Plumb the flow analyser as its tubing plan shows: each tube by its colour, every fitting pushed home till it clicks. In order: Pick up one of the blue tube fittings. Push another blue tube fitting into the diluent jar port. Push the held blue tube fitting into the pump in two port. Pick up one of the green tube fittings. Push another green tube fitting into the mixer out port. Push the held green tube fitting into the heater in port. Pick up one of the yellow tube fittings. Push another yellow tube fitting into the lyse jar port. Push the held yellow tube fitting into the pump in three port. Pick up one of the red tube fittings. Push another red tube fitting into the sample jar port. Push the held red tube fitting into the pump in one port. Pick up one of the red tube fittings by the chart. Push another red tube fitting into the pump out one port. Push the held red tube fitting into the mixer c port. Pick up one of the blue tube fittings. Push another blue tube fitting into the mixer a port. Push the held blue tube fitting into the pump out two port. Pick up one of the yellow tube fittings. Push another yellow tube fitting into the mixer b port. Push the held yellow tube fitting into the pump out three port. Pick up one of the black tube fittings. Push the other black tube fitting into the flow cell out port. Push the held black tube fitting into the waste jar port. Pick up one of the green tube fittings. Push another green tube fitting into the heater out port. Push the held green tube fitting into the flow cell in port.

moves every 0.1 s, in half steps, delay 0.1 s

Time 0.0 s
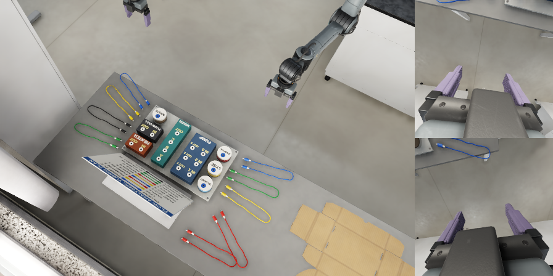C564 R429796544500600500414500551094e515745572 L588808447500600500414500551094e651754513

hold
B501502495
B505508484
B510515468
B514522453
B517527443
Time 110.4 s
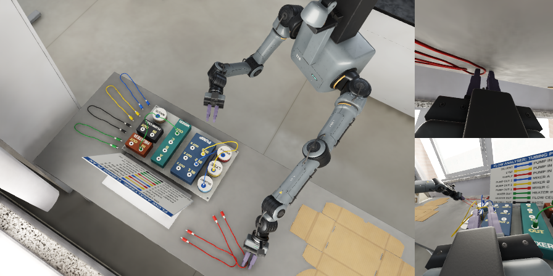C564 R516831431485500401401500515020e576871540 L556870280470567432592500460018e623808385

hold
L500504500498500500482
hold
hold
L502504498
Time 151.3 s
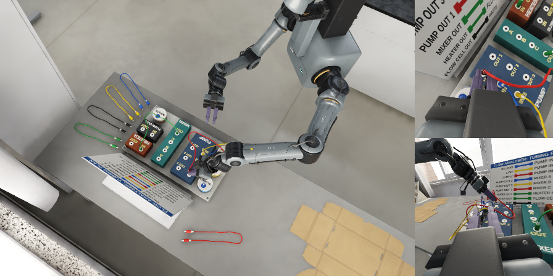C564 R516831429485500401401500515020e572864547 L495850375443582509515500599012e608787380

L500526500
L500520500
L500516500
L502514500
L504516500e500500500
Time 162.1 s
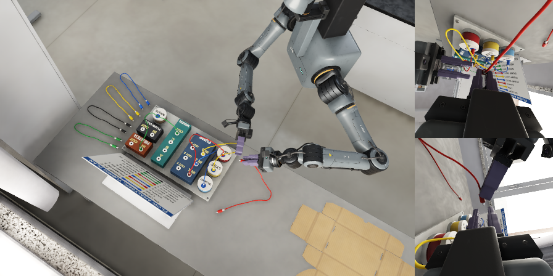C564 R547836392482500402500400500020e567854535 L553835385420557515482500402012e682810378

R493498468500502502500
R493500470
R497500476
R497500482
R498500488
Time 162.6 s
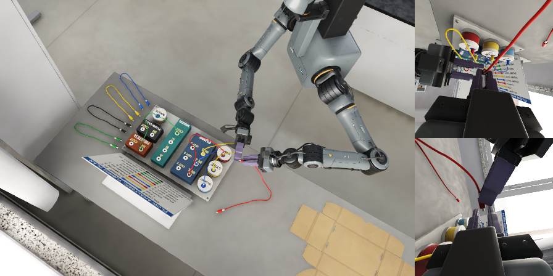C564 R546836385481500402501400500020e568850528 L553834385420557515482500402012e682810378

hold
hold
R500500500500500500480
hold
hold
hold
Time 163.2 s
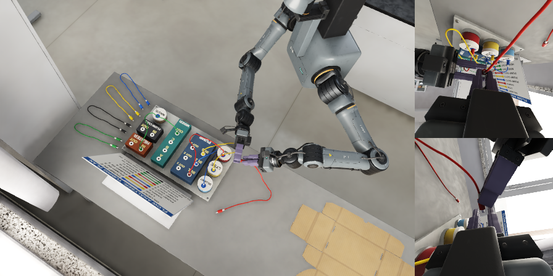C564 R545836384481500402501400500013e568849527 L553834385420557515482500402012e682810378

hold
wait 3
L500500500500500500510
hold
hold
hold
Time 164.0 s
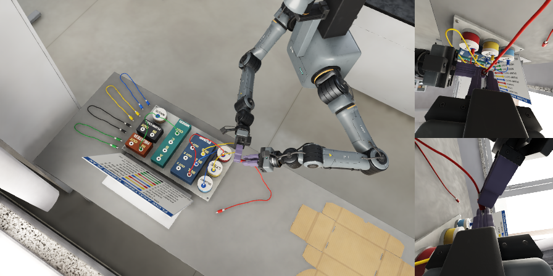C564 R545836384481500402501400500004e568849527 L553834385420557515481500402022e682810378

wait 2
L504496500
L514490497
L522484487
L521482475500498500500
L508490456500494500500
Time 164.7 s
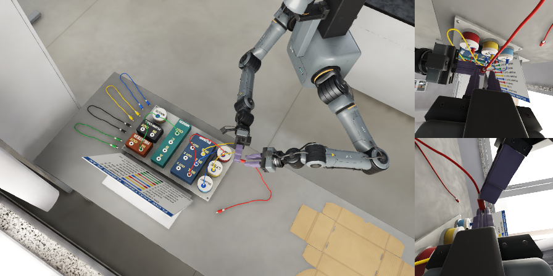C564 R545836384481500402501400500004e568849527 L556832383419557515482500402022e684811379

L487504432500490500500e486494493
L471512417500488498500e471486485
L460518409500488500500e465476481
L460524409500488500500e465476483
L465530415500486500500e465480485
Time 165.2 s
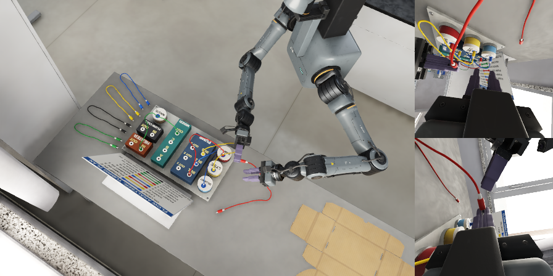C564 R545836384481500402501400500004e568849527 L550835362419558507491500400022e677806375

L471542423500484500500e472482489
L480564437498486500500e480488493
L488576448498486500500e484496495
L494582458500486500500
L497572466500490502500
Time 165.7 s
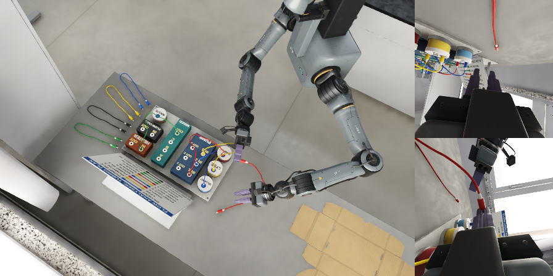C564 R545836384481500402501400500004e568849527 L544850344419558497504500400022e670803373

L499552478500492502500
L500530488
hold
L500504500
hold
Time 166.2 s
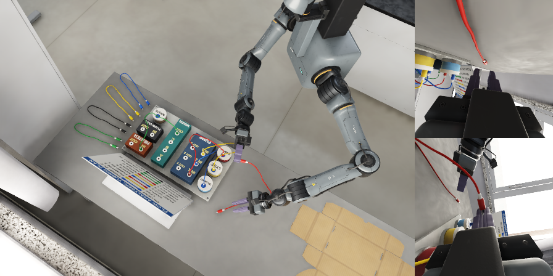C564 R545836384481500402501400500004e568849527 L544860339418557493509500400022e669803372

hold
L490504498500500500503
L476508497500498500500
L460512496
L450518496
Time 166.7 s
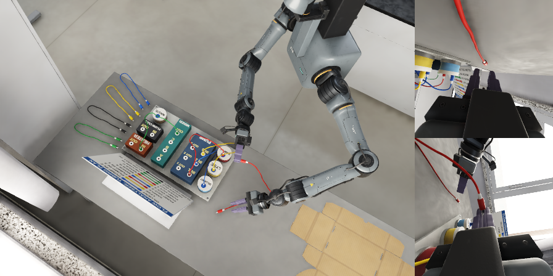C564 R545836384481500402501400500004e568849527 L540861339418557492510500400024e663801371

L452524496498498500500
L462524495
L476524497
L488520498
Re502500500 L496514500e492508500
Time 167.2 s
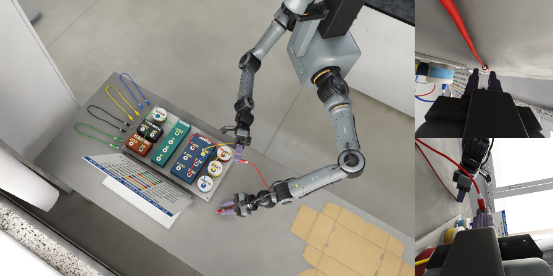C564 R545836384481500402501400500004e568849527 L530868338419557491510499401025e651798370

L500508500e500510500
hold
hold
L498500500500500500475
hold
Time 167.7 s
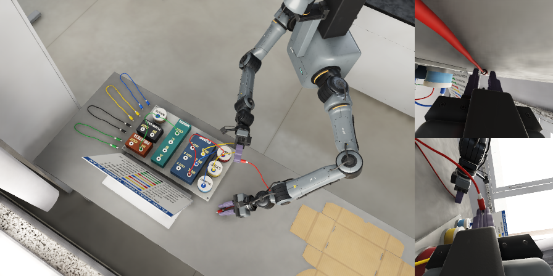C564 R545836384481500402501400500004e568849527 L529869338418557491510499401025e651799370

L500500500
hold
hold
hold
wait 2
R496494508500500494500 L500486500502498500500
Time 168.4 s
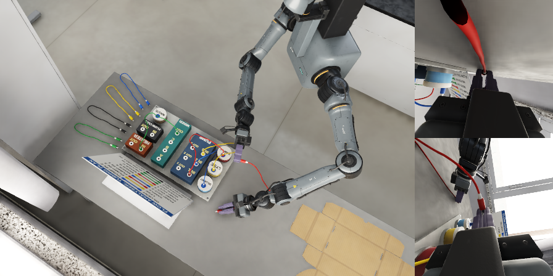C564 R545836384481500402501400500004e568849527 L529869338418557491510499401012e651799370

R491490516500500490500 L500466500506496500500
R487486523497498486500 L498444504514492497500
R485482527495498482500 L492426506522486497500
R479476535495500476500 L488414508534478499500
R476472541495500472500 L486406513546470498500
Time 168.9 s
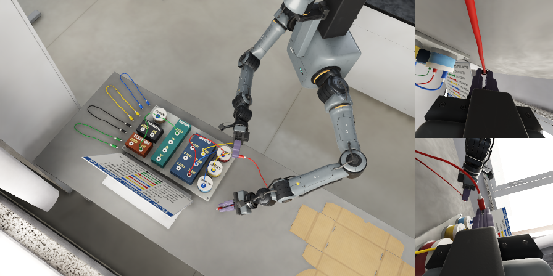C564 R542832390482500402488401502004e567852532 L528855339420559492519513403012e654797370

R472468549495498468500 L485406517556462496500
R468462555493498464500 L481410519560458494500
R464462559492500460500 L479410519560456494500
R464462559492498460500 L479410521560456494500
R462466558492498460500 L479416523558454494500
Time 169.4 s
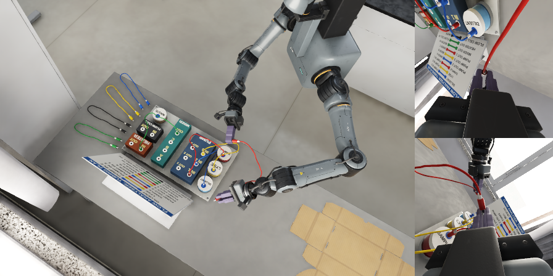C564 R534822405482500402455411508004e566857540 L524829343424565496553557437012e646790370

R460472556494498458500 L473424525558452494500e450458508
R456480552494498458500 L463442533558452492500
R452488546492500460500 L454462542556452492500
R448500542492500460500 L444486552556450492500
R446508540492498458500 L438500560554450492500
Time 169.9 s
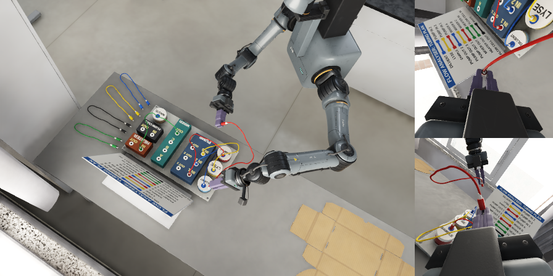C564 R522817419483500401424436513004e565858544 L514813353430571500571570503012e630781373

R439518534492498458500 L434510565554448490500
R435528529494500460500 L432512565554448488500
R435534525495500462500 L430512563552448488500
R437534522495500462500 L434516563550446488500
R443532520495500466500 L440530556548444488500
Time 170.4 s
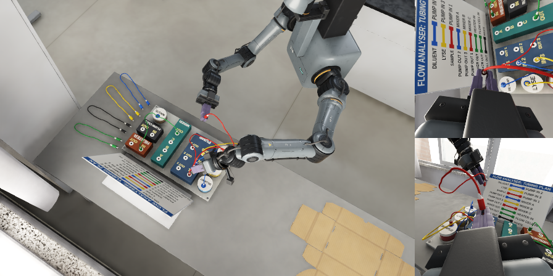C564 R504824428484500401406471515004e562856545 L496816370437577505559544568012e608779382

R451528518495500470500 L448548550548444488500
R459524516497500476500 L460570540544450488500e455526526
R468518511497500480500 L469588531536458491500e471534515
R474514509497500484500 L481592521526468493500e480544507
R482512507500500488500 L488586512516480495500
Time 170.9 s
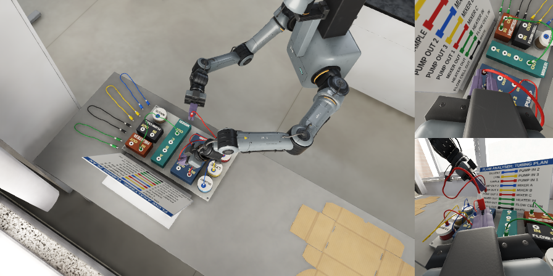C564 R492830432485500401401496515004e559852545 L484834382442581508522506597012e596788388

R490506504500500494500 L494564504508490498500
L498540502
R500500498 L500518500
hold
hold
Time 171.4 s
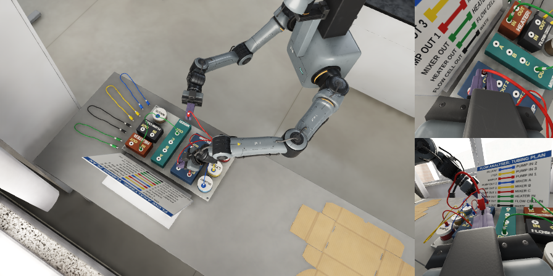C564 R491831433485501401401500515004e558852545 L482847383443582508515500599012e595793388

hold
hold
L500512500
L498522500
L498526500
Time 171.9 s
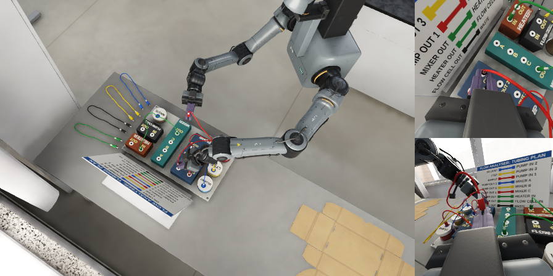C564 R491831433485501401401499515004e558852545 L482850383443582508515500599012e595794388

L500524500
L500522498
L500516498
L502514500
L504516500
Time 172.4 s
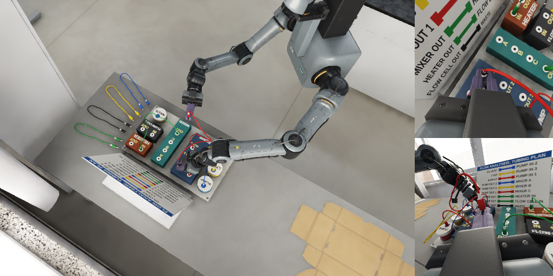C564 R491831433485500401401499515004e559852545 L482854383443581508515500599012e595797388

L506520498
L506524498
L508528498
L508530498
L508530498
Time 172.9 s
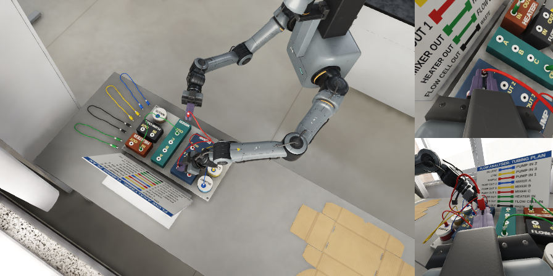C564 R490831433485500401401499515004e559852545 L482856383441580509515500599012e597798387

hold
hold
hold
hold
hold
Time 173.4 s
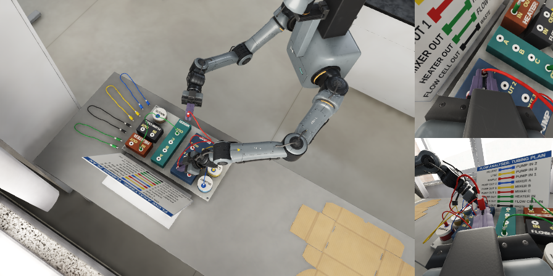C564 R490831433485500401401499515004e559852545 L482856383441580509515500599012e597799387

L504512498500500498500
L500502500500500500512
L500500500
hold
hold
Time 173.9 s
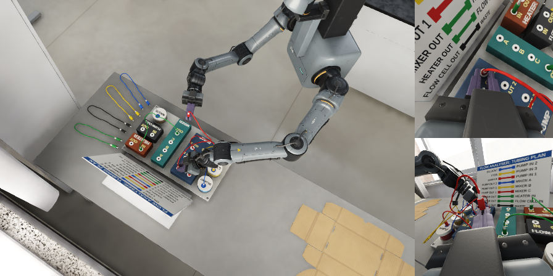C564 R491831433485501401401500515004e559852545 L482856383441580509516500599024e597799387

L500496500
L506488500
L514478497
L522460499
L526442509
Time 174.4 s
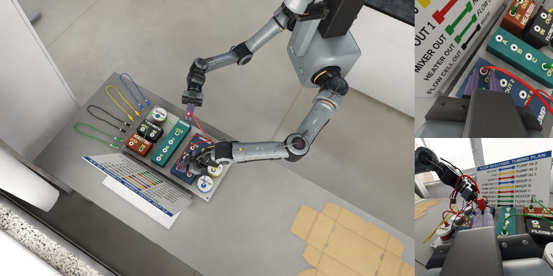C564 R491831433485501401401499515004e558852545 L485851383441580509515500599024e600797385

L529426523e525464485
L526418541500500498500
L520412557
L515412569500500496500
L515414575
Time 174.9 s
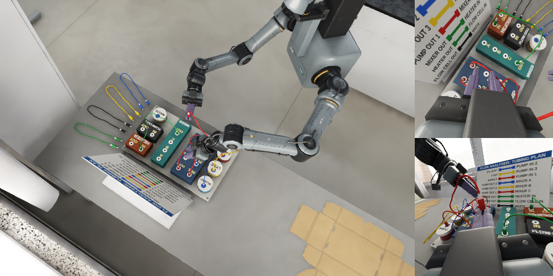C564 R491831433485500401401499515004e558852545 L492828395442581509515500599024e603787383

L517420581e495444514
L523436589e503432514
L530454595500500498500e507438514
L530470599e501458514
L526482597e497462516
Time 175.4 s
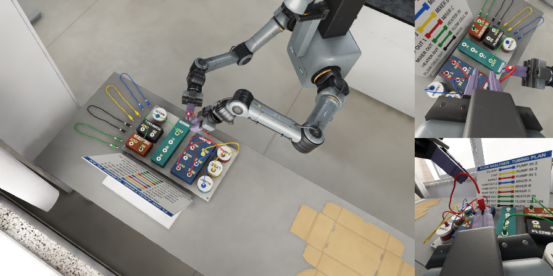C564 R491831433485500401401500515004e558852545 L498812420443581508515500599024e603772387

L515500579e491474516
L502512556e485490515
L493520530
L488518512
L492512502
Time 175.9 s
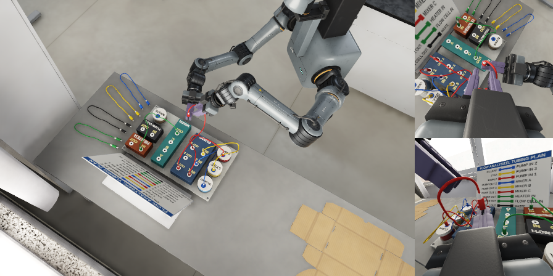C564 R491831433485500401401500515004e559852545 L499815433443582509515500599024e600769390

hold
hold
hold
hold
hold
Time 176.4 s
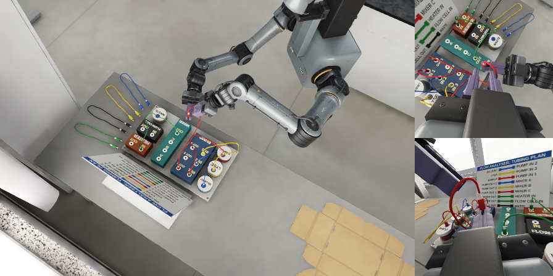C564 R491831433485500401401500515004e559852545 L499815433443582509515500599024e600770390

hold
hold
hold
L494506502
L488516502
L484526503
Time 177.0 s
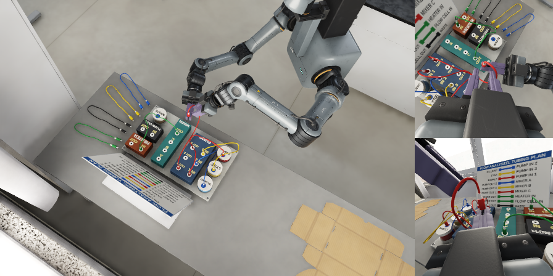C564 R491831433485500401401500515004e559852545 L498816434443582509515500599024e599770390

L480532505500500498500
L480530505
L484524503
L490518500
L492510500
